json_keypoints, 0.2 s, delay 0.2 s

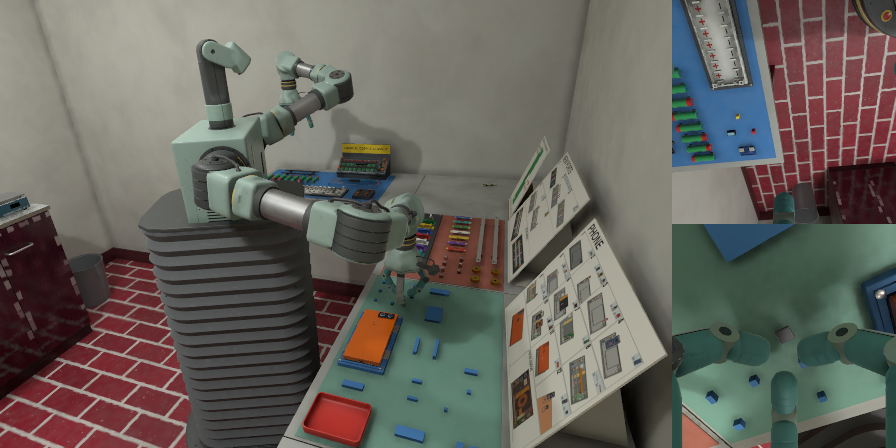R 456 -196 828, 0 -1 -100, -98 -17 0, 20, tips 0 -18 132, 15 9 132, -16 9 133. L 164 588 1122, 0 0 -100, 0 -100 0, 142, tips 0 82 147, 71 -41 147, -71 -41 147. Base. Camera 281 -1075 1450, 1 91 -42, 100 -4 -6
{"right": {"points": [455.8, -195.3, 947.9, 475.5, -192.4, 827.8, 435.9, -199.4, 827.9], "thumb": [0.0, -18.4, 132.2], "index": [15.4, 9.2, 132.2], "middle": [-15.6, 9.2, 132.7]}, "left": {"points": [163.9, 588.2, 1242.4, 163.7, 506.9, 1122.5, 163.7, 669.0, 1122.3], "thumb": [0.0, 82.0, 146.6], "index": [71.1, -41.1, 146.5], "middle": [-71.1, -41.0, 146.5]}, "base": [0.0, 0.0, 0.000]}

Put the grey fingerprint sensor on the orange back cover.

{"right": {"points": [455.8, -195.6, 932.8, 475.5, -192.3, 812.8, 436.0, -199.2, 812.8], "thumb": [0.0, -18.5, 132.7], "index": [16.0, 8.6, 132.6], "middle": [-16.0, 9.7, 133.0]}, "left": {"points": [164.3, 588.4, 1242.1, 164.1, 507.2, 1122.2, 164.1, 669.3, 1122.1]}, "base": [0.0, 0.2, 0.000]}
